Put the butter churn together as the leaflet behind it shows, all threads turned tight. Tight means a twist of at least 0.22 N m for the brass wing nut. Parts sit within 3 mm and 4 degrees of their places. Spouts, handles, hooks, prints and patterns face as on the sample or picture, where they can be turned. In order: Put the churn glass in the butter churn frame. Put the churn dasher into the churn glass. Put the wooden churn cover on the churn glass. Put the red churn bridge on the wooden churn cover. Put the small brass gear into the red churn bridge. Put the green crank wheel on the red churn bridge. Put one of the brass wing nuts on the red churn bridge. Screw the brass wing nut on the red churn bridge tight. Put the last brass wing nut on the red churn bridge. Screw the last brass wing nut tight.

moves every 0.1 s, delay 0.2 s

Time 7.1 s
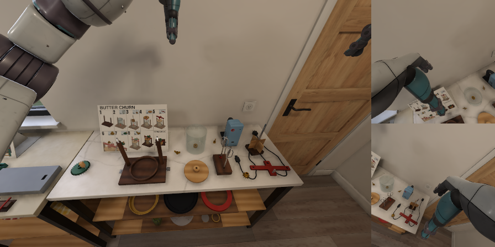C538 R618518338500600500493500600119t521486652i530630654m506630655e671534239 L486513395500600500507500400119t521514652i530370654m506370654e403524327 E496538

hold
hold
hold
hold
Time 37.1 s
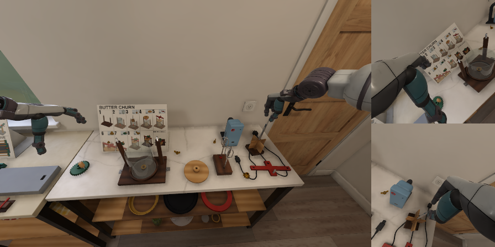C538 R609601394500600499498501600011t521536653i523580655m509554593e661518268 L379590346500600500481500402119t521528643i530356645m506356646e327543217 E496538

R503510497501500500500
R503518498
R503524498
R501525500
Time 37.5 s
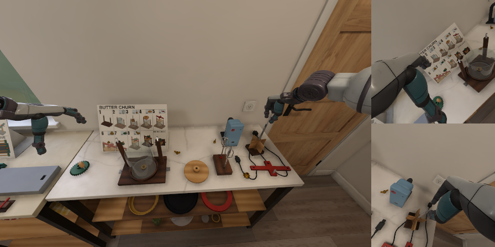C538 R610605393500600500499500600011t521536653i523580655m509554593e662519268 L379590346500600500481500402119t521528643i530356645m506356646e327543217 E496538

R500521500
R500513501e500505502
R500507500
hold
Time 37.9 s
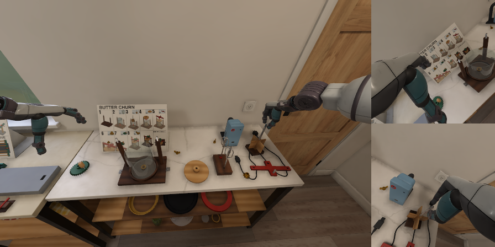C538 R611614393501600500498500600011t521536653i523580655m509554593e661522270 L379590346500600500481500402119t521528643i530356645m506356646e327543217 E496538

hold
R500500500500500501500
hold
hold
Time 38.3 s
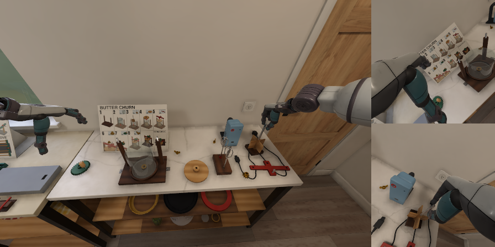C538 R611615394500600500498500600011t521536653i523580655m509554593e661523271 L379591347500600500481500402119t521528643i530356645m506356646e327544218 E496538

R499500499
Rt500503500i500499500
R499500499t500506500i500496500
Rt500506500
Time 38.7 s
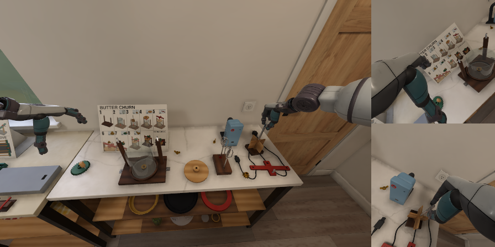C538 R610615393500600500498500600011t521536653i523580655m509554593e661523270 L379591347500600500481500402119t521528643i530356645m506356646e327544218 E496538

Rt500505500i501496500
Rt500505500i501496500
Rt500505500i501496500
Rt500505500i500496500
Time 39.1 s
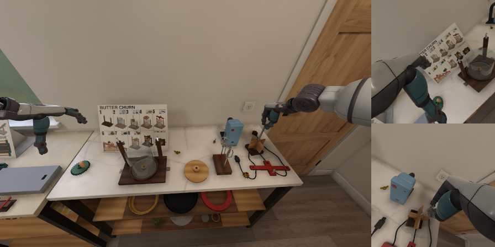C538 R610615393500600500498500600002t522543653i524575655m509554593e661523270 L379591347500600500481500402119t521528643i530356645m506356646e327544218 E496538

Rt500505500i500496500
Rt500505500i500496500
Rt500502499i500498499
Rt500506498i501494498m500500498
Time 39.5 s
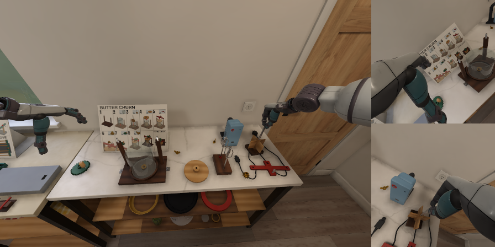C538 R610615393499600500498500600000t521548654i524572655m509554593e661523270 L379591347500600500481500402119t521528643i530356645m506356646e327544218 E496538

Rt501510496i502490496m500499496
Rt501511496i502489496
Rm500500496
Rm500500496
Rt501511497m500500496
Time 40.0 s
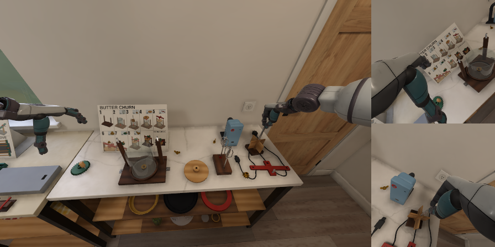C538 R610616393500600500498500600000t521549653i525571654m509554589e661523270 L379591347500600500481500402119t521528643i530356645m506356646e327544218 E496538

Rm500500496
R500499500
R500497500t502511496m500500496
R500493500
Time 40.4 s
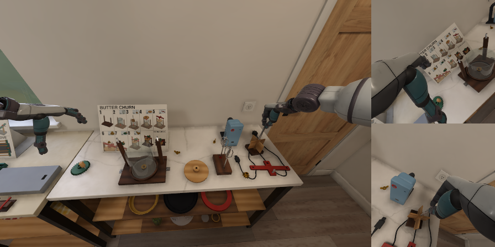C538 R610615393500600500498500600000t521549653i525571654m509554584e661523270 L379591347500600500481500402119t521528643i530356645m506356646e327544218 E496538

R499487500m500500497
R498482499m500501498
R497475499
R497469499m500502498
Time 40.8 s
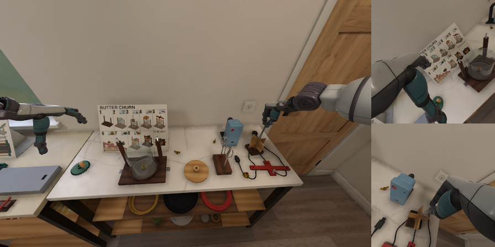C538 R610612393499600500498500600000t521549653i525571654m509554580e662522269 L379591347500600500481500402119t521528643i530356645m506356646e327543218 E496538

R495463499
R492459498
R487455497e499490496
R482453496e498489499
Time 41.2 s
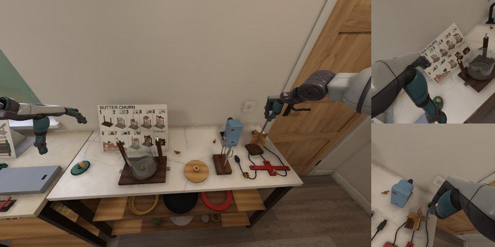C538 R608599393499600500499500600000t521549653i525571654m509556578e662518266 L379591347500600500481500402119t521528643i530356645m506356646e327544218 E496538

R477454495500501499500
R472457494
R465462492499501500500
R461466491499501500500
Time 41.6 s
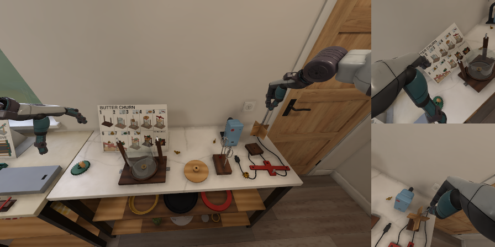C538 R601580391500600501499499600000t521549653i525571654m509556578e660513267 L379591347500600500481500402119t521528643i530356645m506356646e327544218 E496538

R456470490
R452475489500501500500
R447479488e481473516
R445482488500502500500e478473519
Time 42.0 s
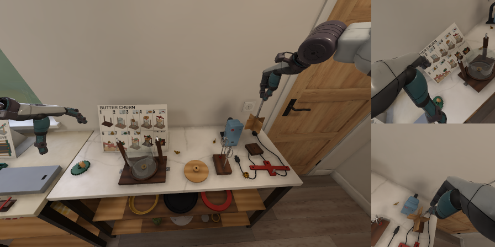C538 R584567388500600500500500600000t521549653i525571654m509556578e655502271 L379591347500600500481500402119t521528643i530356645m506356646e327544218 E496538

R443486488
R443487488
R443488487499501501500
R443490486e466471522
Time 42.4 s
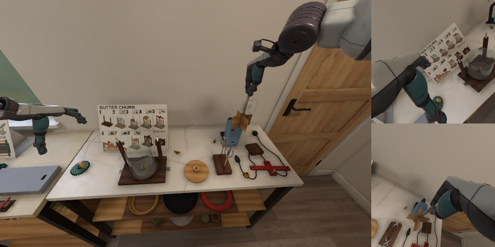C538 R562560382500600501503499600000t521549653i525571654m509556578e645489278 L379590346500600500481500402119t521528643i530356645m506356646e327543217 E496538

R442490487500502500500e464472523
R442492487
R442494487500501500500e461477523
R441495487500501501500e465490528
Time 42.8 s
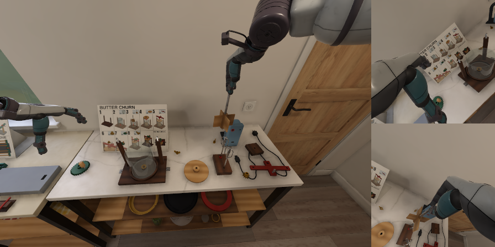C538 R539556377500600500505500600000t521549653i525571654m509556578e630478287 L379591347500600500481500402119t521528643i530356645m506356646e327543218 E496538

R442495487e467501533
R442495488500501501500e467511539
R443495488499501500500e463511539
R445497488499501500500e464515539
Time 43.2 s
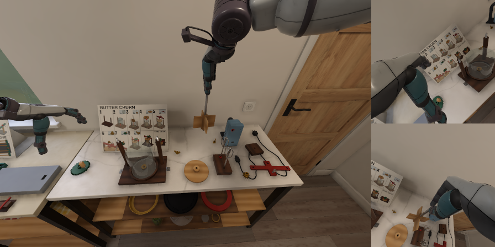C538 R515553371500600501506499600000t521549653i525571654m509556578e616476300 L379591347500600500481500402119t521528643i530356645m506356646e327543218 E496538

R458498490e475524534 Le501500500
R475498494e489533530
R486499497e497546531
R492500498500500501500e498560534
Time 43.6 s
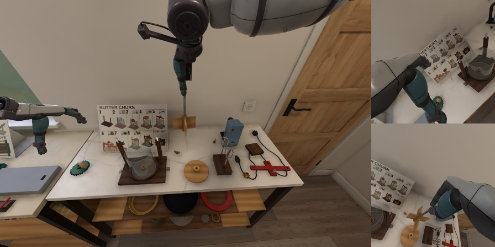C538 R495552367501600500508500600000t521549653i525571654m509556578e605484314 L380591346500600500481500402119t521528643i530356645m506356646e328543217 E496538

R496500499e499553527
R499500501e499528513
hold
hold
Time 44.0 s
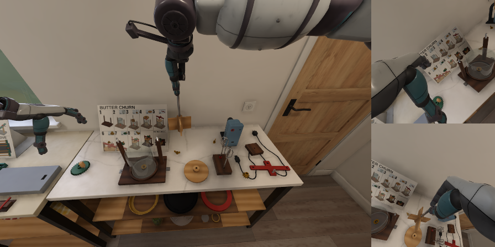C538 R492552366499600500508500600000t521549653i525571654m509556578e604503324 L379591347500600500481500402119t521528643i530356645m506356646e327543217 E496538

hold
R501501499500501500500
hold
R500500501500500500500
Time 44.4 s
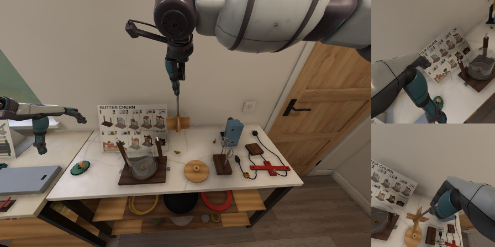C538 R492552366500600500508500600000t521549653i525571654m509556578e604503324 L379591347500600500481500402119t521528643i530356645m506356646e327543218 E496538

hold
hold
hold
R501497500
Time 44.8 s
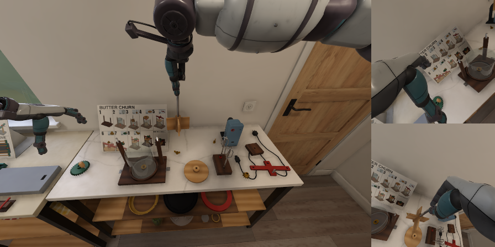C538 R492552366500600500508500600000t521549653i525571654m509556578e604503324 L379591346500600500481500402119t521528643i530356645m506356646e327543217 E496538

R501494500
R501490500t503510497e500498499
R500488500e499504502
R500492500e500506503
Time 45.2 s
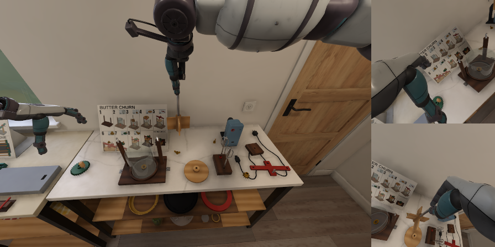C538 R492550366500600500508500600000t522549653i525571654m509556578e604502324 L379591347500600500481500402119t521528643i530356645m506356646e327543217 E496538

hold
hold
hold
R500499500
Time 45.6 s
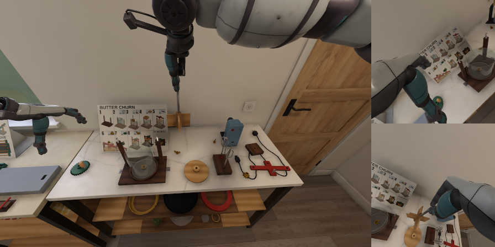C538 R492548366500600500508500600000t522549653i525571654m509556578e604503324 L379591346500600500481500402119t521528643i530356645m506356646e327543217 E496538

hold
hold
B500503500
B500508500
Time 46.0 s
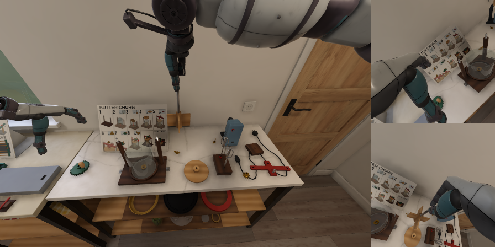C538 R492547366500600500508500600000t522549653i525571654m509556578e604503324 L379590346500600500481500402119t521528643i530356645m506356646e327543217 E496538

B500513500
B500519500
B500524500
B500529499
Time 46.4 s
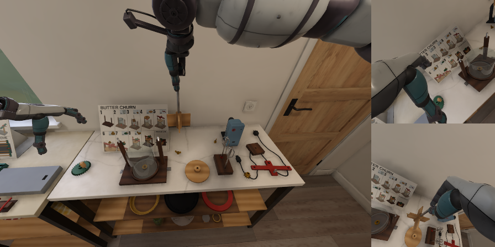C538 R492547366499600500508500600000t522549653i525571654m509556578e602503324 L379590346500600500481500402119t521528643i530356645m506356646e325543217 E496538

B500532499
B500535500
B500537500
B500539500
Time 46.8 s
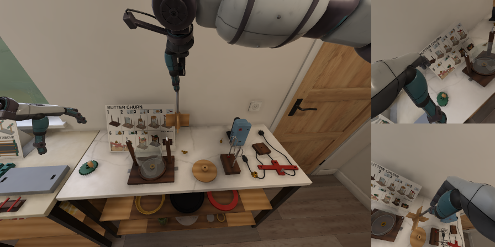C538 R492547366500600500508500600000t522549653i525571654m509556578e602503324 L379590346500600500481500402119t521528643i530356645m506356646e325543217 E496538

B500539499
B500539500
B500537500
B500535500
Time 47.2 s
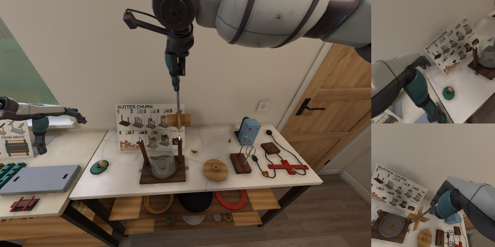C538 R492547366500600500508500600000t522549653i525571654m509556578e602503324 L379590346500600500481500402119t521528643i530356645m506356646e325543217 E496538

B500531499
B500527499
B500523500
B500518500
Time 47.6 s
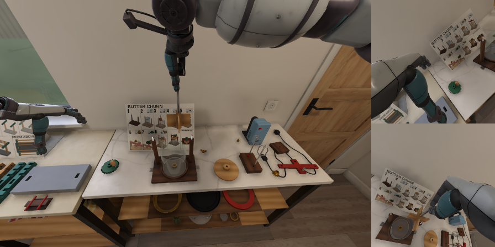C538 R492547366500600500508500600000t522549653i525571654m509556578e603503324 L380591346500600500481500402119t521528643i530356645m506356646e326543217 E496538

B500513500
B500507500
hold
hold
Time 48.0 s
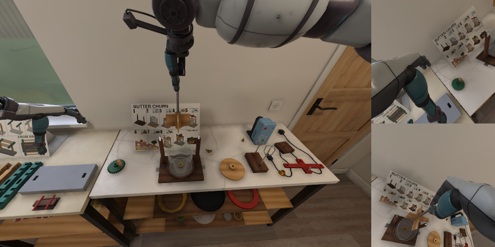C538 R492547366500600500508500600000t522549653i525571654m509556578e604503324 L380591346500600500481500402119t521528643i530356645m506356646e328543217 E496538

hold
hold
hold
hold
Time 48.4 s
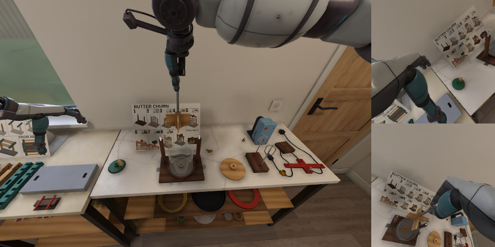C538 R492547366500600500508500600000t522549653i525571654m509556578e604503324 L379590346500600500481500402119t521528643i530356645m506356646e327543217 E496538

R500500500e501496498
R503500500e502495497 B500502500
R506499500 B500504500
R506499500 B500506500
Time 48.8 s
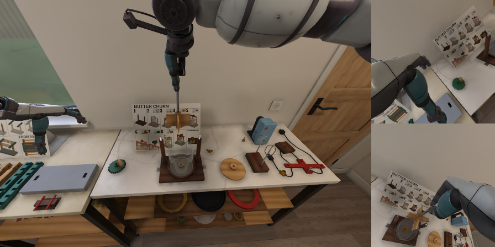C538 R492547366500600500508500600000t522549653i525571654m509556578e605502324 L380590346500600500481500402119t521528643i530356645m506356646e327543217 E496538

R506499500 B500508500
R508500501 B500510500
R511500501 B500511500
R513500501 B500513500
